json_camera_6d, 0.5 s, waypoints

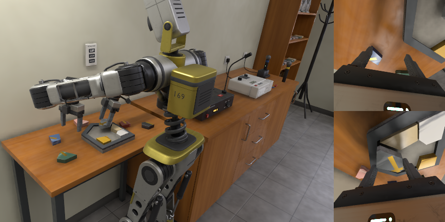R -319 48 1339, -37 91 19, 61 39 -69, 68. L -456 72 1244, -15 93 34, 90 26 -33, 85. Base. Camera 1502, 11 -90 -41
{"right": {"position": [-0.319, 0.048, 1.339], "rotation": [0.699, 0.137, 0.702, 0.613, 0.390, -0.687], "gripper": 0.068}, "left": {"position": [-0.456, 0.072, 1.244], "rotation": [0.401, -0.258, 0.879, 0.905, 0.264, -0.334], "gripper": 0.085}, "base": [0.000, 0.000, 0.000]}

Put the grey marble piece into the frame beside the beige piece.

{"right": {"position": [-0.319, 0.048, 1.338], "rotation": [0.688, 0.132, 0.713, 0.627, 0.387, -0.676], "gripper": 0.058}, "left": {"position": [-0.509, 0.088, 1.221], "rotation": [0.709, -0.188, 0.680, 0.693, 0.363, -0.622], "gripper": 0.085}, "base": [0.000, 0.000, 0.000]}
